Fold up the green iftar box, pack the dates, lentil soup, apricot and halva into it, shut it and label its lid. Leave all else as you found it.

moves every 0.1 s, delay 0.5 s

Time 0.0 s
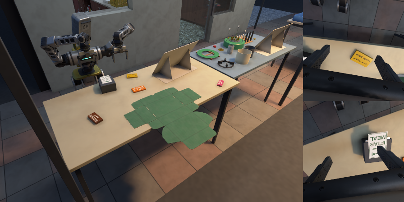C539 R382669574500600500587500549110e312628582 L434685629500600500587500549110e450637698

hold
R500499500 L500499500
R500495500e500495500 L500495500e500495500
R500490500e500490500 L500490500e500490500
R500486500e500485500 L500486500e500485500
R500483500e500482500 L500483500e500482500
R500478500e500480500 L500478500e500479500
R500475500e501479501 L500475500e499478500
R500476500e501479501 L500476500e499478500
R500477500e500479501 L500477500e499479500
R500480500e500480500 L500480500e500480500
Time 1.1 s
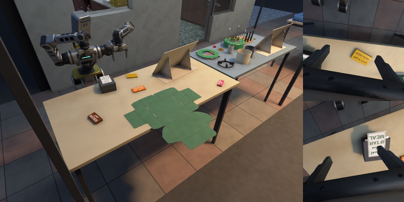C539 R382665574500600500587500548110e312624583 L434681629500600500587500549110e450633698

R500481500e500480500 L500481500e500481500
R500482500e500481499 L500482500e501481500
R500481500e500480500 L500480500e500480500
R500481500e500480500 L500480500e500480500
R500479500e500480500 L500480500e500480500
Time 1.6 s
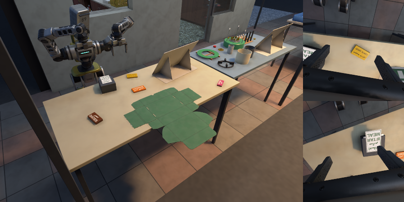C539 R382652574500600500587500548110e312613583 L434668629500600500587500549110e450622698

R500480500e500480500 L500481500e500480500
R500481500e500480500 L500481500e500480500
R500480500e500480500 L500480500e500480500
R500480500e500480499 L500480500e500480500
R500480500e500480500 L500480500e500480500
